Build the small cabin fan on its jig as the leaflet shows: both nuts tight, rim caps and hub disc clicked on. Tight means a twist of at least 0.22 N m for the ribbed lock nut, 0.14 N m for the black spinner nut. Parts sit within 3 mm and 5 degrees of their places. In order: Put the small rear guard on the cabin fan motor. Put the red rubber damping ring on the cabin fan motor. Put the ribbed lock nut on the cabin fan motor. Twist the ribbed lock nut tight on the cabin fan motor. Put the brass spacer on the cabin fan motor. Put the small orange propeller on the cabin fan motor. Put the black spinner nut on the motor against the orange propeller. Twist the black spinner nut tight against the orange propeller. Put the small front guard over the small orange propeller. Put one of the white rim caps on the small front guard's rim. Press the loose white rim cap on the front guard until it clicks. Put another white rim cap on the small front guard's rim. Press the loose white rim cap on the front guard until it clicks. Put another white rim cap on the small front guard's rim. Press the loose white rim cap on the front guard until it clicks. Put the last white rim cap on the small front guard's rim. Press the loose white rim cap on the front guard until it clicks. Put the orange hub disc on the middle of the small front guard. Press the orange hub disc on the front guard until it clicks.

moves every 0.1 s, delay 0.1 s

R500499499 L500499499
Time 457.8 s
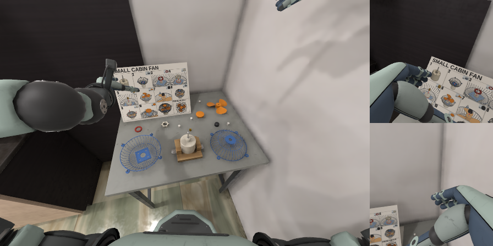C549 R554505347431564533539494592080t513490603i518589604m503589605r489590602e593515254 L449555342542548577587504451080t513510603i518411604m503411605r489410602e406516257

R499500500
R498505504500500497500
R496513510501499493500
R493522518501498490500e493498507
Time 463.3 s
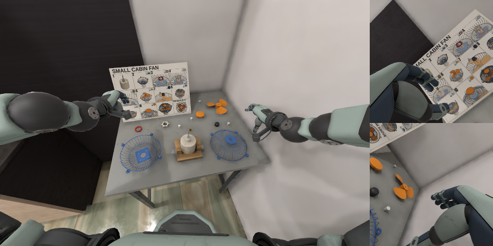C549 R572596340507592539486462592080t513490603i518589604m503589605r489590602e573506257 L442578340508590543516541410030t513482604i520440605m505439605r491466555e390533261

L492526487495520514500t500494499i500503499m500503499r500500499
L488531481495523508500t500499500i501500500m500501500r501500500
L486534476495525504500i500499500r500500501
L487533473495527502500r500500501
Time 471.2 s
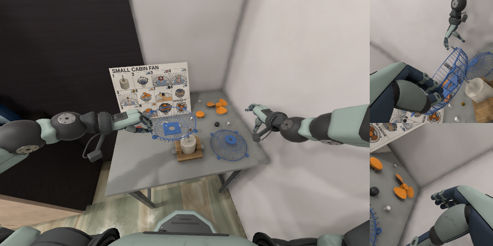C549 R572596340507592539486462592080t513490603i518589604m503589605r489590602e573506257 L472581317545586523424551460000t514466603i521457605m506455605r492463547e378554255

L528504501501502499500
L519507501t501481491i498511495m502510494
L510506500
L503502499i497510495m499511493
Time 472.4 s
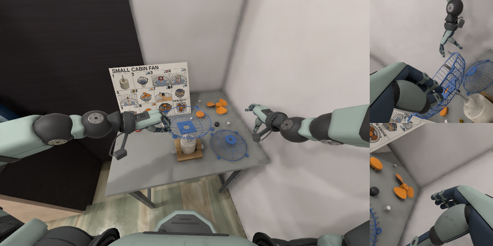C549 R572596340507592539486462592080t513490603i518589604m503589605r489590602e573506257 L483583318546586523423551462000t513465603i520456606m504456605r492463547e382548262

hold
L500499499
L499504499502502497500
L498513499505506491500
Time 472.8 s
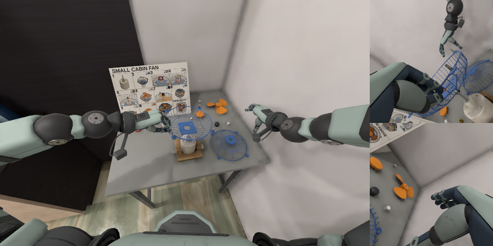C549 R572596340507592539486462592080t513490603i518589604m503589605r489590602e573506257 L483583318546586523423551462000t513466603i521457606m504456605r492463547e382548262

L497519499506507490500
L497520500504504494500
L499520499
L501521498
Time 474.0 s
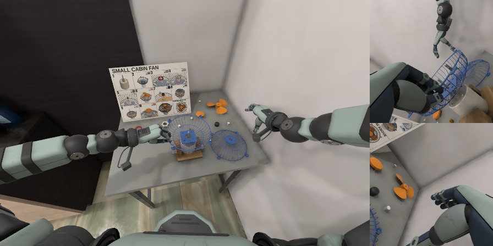C549 R572596340507592539486462592080t513490603i518589604m503589605r489590602e573506257 L483599318557579524427562471000t513466603i521457606m504456605r492463547e379560264

L502500500
L502500500500499500500
hold
hold
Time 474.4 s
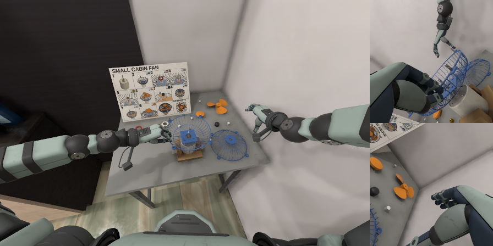C549 R572596340507592539486462592080t513490603i518589604m503590605r489590602e573506257 L483600318556579525427562470000t513466603i521457606m504456605r492463547e380560265

L500499498
hold
L500500499
L500502499
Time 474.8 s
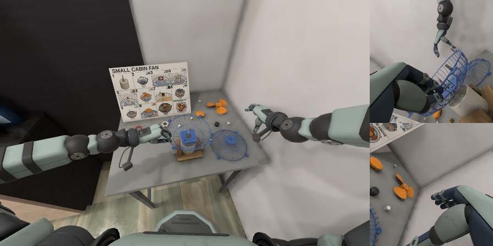C549 R572596340507592539486462592080t513490603i518589604m503589605r489590602e573506257 L483600318556579525427562470000t513466603i521457606m504456605r492463547e380560265

L500504499
L500505499t500482492m500512492
L500505499
L500504499500500500500
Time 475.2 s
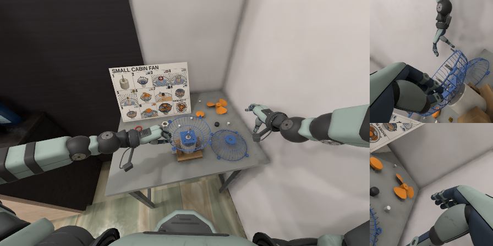C549 R572596340507592539486462592080t513490603i518589604m503589605r489590602e573506257 L483601318556579525427562470000t513466604i521457606m504456605r492463547e380560265

L500502499
hold
hold
L501496499
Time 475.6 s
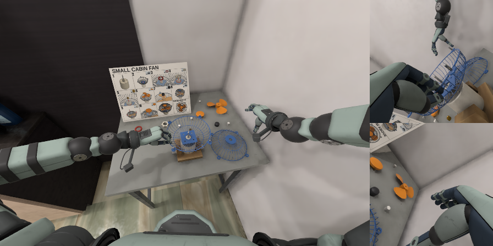C549 R572596340507592539486462592080t513490603i518589604m503589605r489590602e573506257 L483603318556579524427561470000t513466604i520457605m503456605r492463547e380561265

L500492499
L500490500
L500490500t500482492i496512494
L500494499
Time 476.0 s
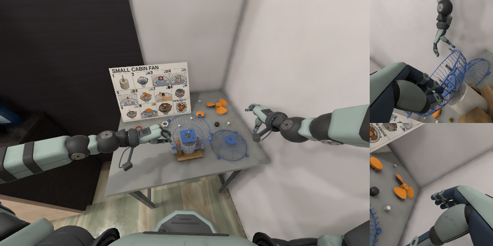C549 R572596340507592539486462592080t513490603i518589604m503590605r489590602e573506257 L483600318556579524427561470000t513466604i520457605m503456605r492463547e380560265

hold
hold
L501499498500503502500
L502500497501505504500
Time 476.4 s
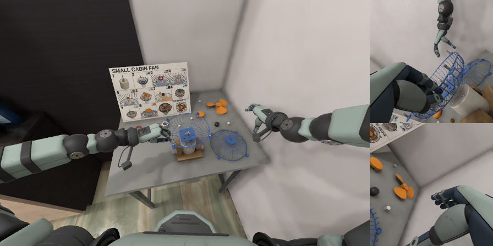C549 R572596340507592539486462592080t513490603i518589604m503589605r489590602e573506257 L483599318556579524427561470000t512466604i518456605m503457604r492463547e380559264

hold
hold
hold
L501500499501502499500
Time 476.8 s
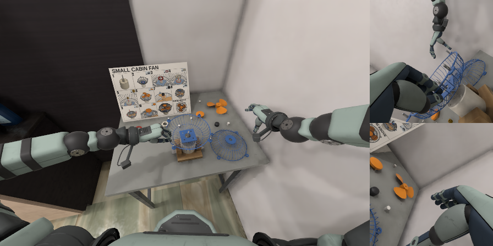C549 R572596340507592539486462592080t513490603i518589604m503590605r489590602e573506257 L483599318554581523423559474000t512466604i518456605m503457604r492463547e380558265

L501501500502503499500
L500502500t499483492m501512492
hold
hold
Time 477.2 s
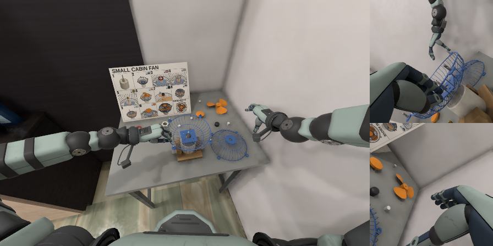C549 R572596340507592539486462592080t513490603i518589604m503589605r489590602e573506257 L483600318555580522423560477000t512466603i518457605m504457604r492463547e381558266

Li498513494m499511493
hold
L501499499499499499500
L501500499499498499500t500482492i498511495m497510494
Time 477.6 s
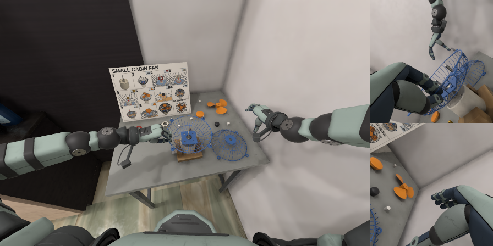C549 R572596340507592539486462592080t513490603i518589604m503589605r489590602e573506257 L483600318556580522423560476000t511467603i519458605m507457604r492463547e381558266

L500500498499498500500
hold
hold
Lt502482492i496509496m497511493
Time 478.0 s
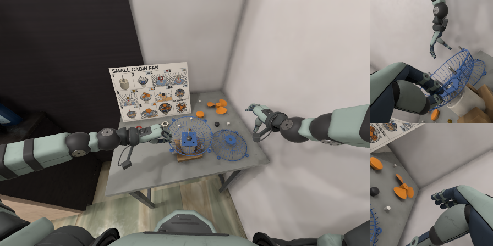C549 R572596340507592539486462592080t513490603i518589604m503590605r489590602e573506257 L483600318555580522424560474000t511466603i521459605m507456605r492463547e381558266

L500499499499498499500
L500499499493490496500t503482492m498512492
L500500499489483493500i497510495m501513491
L500502499492487494500
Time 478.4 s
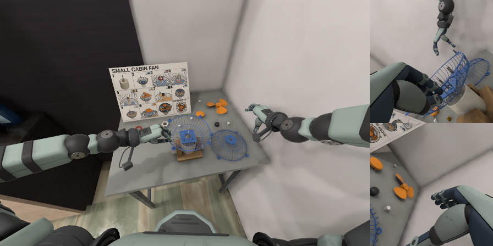C549 R572596340507592539486462592080t513490603i518589604m503589605r489590602e573506257 L483600318556579522432560459000t511466603i518458605m504456604r492463547e380560264

L500504499497495498500i498512494m500512492
L500505499
L500505500500500500500
L500503500
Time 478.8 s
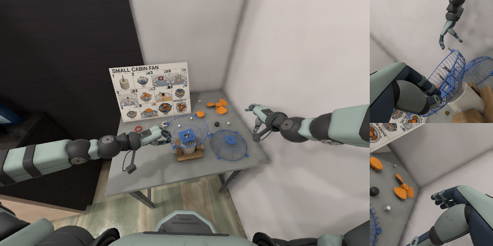C549 R572596340507592539486462592080t513490603i518589604m503589605r489590602e573506257 L483602318557579523435560454000t510467603i514458605m503457604r492463547e380560265

hold
hold
L500496499
L500492499
L500490500
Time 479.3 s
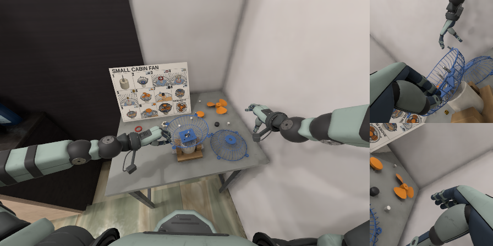C549 R572596340507592539486462592080t513490603i518589604m503589605r489590602e573506257 L483602318557579523435560454000t510467603i514458605m503457604r492463547e380561265

L500491500
L500494500
L500497499
hold
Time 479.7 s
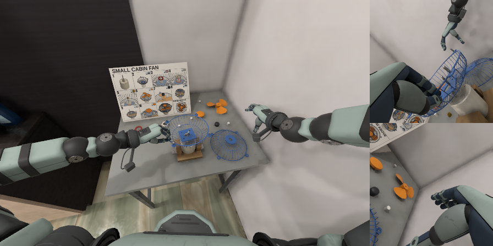C549 R572596340507592539486462592080t513490603i518589604m503590605r489590602e573506257 L483599318557579523435560454000t510467603i514458605m503457604r492463547e380559264

hold
L502500497507506503500
L504500495513511506500i502513494m501511493
L503500496510508505500
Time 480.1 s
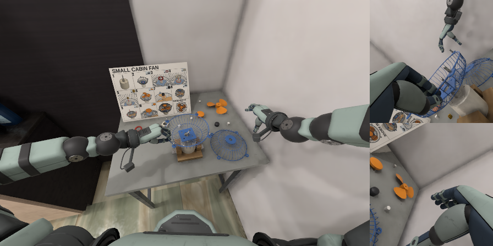C549 R572596340507592539486462592080t513490603i518589604m503589605r489590602e573506257 L483599318556579524430561462000t510467603i514457605m503457604r492463547e380559264

hold
Li500511495m499512493
hold
hold
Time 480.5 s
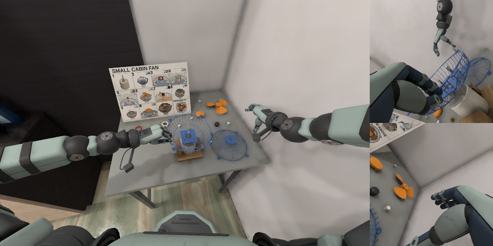C549 R572596340507592539486462592080t513490603i518589604m503589605r489590602e573506257 L484599317555579527427561469000t511467603i519458605m506456604r492463547e380559265

L500500500497499499500i498509496
L499500501495498498500i498508496m497513491
hold
L500499499499499499500
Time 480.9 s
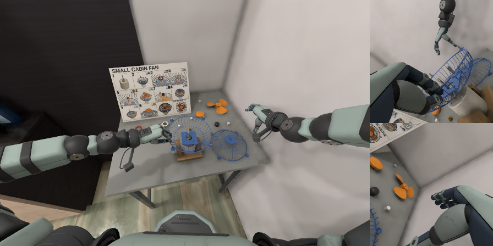C549 R572596340507592539486462592080t513490603i518589604m503590605r489590602e573506257 L483599318555580524428560465000t511467603i520458605m506456604r492463547e380559265

L500499499500500499500
hold
hold
L500500499499496499500
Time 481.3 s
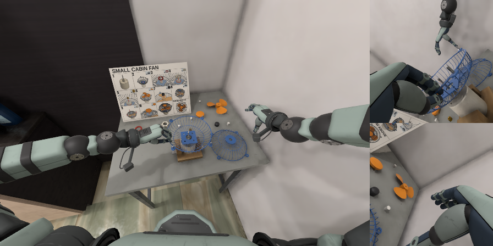C549 R572596340507592539486462592080t513490603i518589604m503589605r489590602e573506257 L483599318556579523429561465000t511467603i520458605m506456604r492463547e380559265

L500500499499494498500
L500500499499495499500t504481493i498508497
hold
L500499499
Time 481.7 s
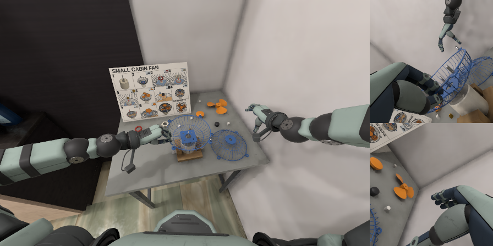C549 R572596340507592539486462592080t513490603i518589604m503589605r489590602e573506257 L483600318556579526432561459000t511467604i520458605m506456604r492463547e380560264

hold
hold
L500500499500503500500
L501501500500505501500t504481491
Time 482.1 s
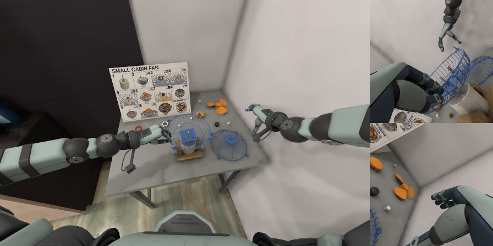C549 R572596340507592539486462592080t513490603i518589604m503589605r489590602e573506257 L483600318556579525431561460000t512467604i521458605m506456604r492463547e380559264

L501503500
L501504499
L500505499
L500505499
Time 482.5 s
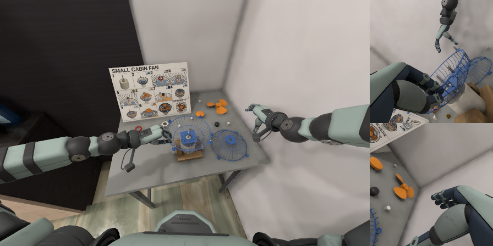C549 R572596340507592539486462592080t513490603i518589604m503589605r489590602e573506257 L483602318556580523430560462000t512466604i521458605m506456604r492463547e380559265

hold
hold
hold
hold
L500496499
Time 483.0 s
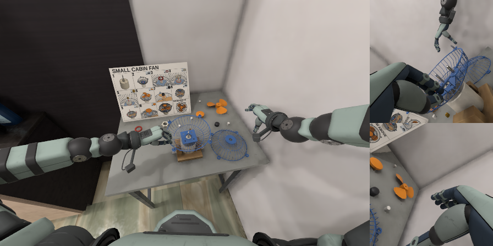C549 R572596340507592539486462592080t513490603i518589604m503589605r489590602e573506257 L483602318556580523430560462000t512467604i521458605m506456604r492463547e380560266

L500492499
L500490499
L500491499t505481492i496509496m498513492
L500494499
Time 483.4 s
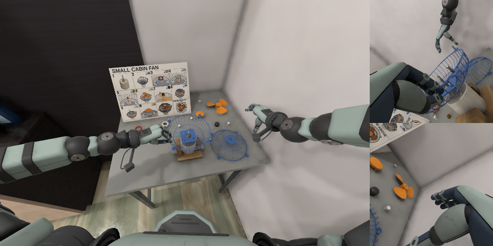C549 R572596340507592539486462592080t513490603i518589604m503589605r489590602e573506257 L483600318556580523430560462000t512467604i521458605m506456604r492463547e380559265

hold
Li498511495
hold
L501499499501501500500
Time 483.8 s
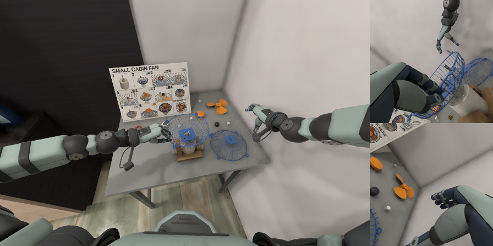C549 R572596340507592539486462592080t513490603i518589604m503589605r489590602e573506257 L483599318556580523430560462000t513467604i519457605m506457604r492463547e380558264

L501499499504507503500
L501499498507512505500
L501499498505509504500
L501500499
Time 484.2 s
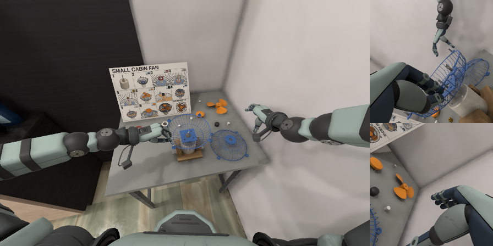C549 R572596340507592539486462592080t513490603i518589604m503589605r489590602e573506257 L483599318555581522424559472000t514467604i521458605m506457604r492463547e381557265

hold
hold
L500499499499498500500
L500499500499497500500
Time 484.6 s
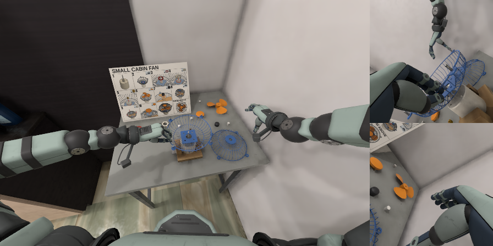C549 R572596340507592539486462592080t513490603i518589604m503589605r489590602e573506257 L483599318554581522423558475000t514467604i521458605m506457604r492463547e381557266

L500499500499498500500
L500499499
hold
hold
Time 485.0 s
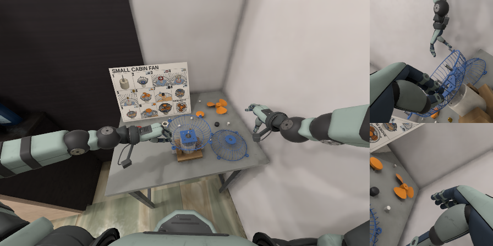C549 R572596340507592539486462592080t513490603i518589604m503589605r489590602e573506257 L483599318553582522423557471000t514467604i521458605m506457604r492463547e381556266

L500501499501499500500
L500503499
L500504499
L501505499
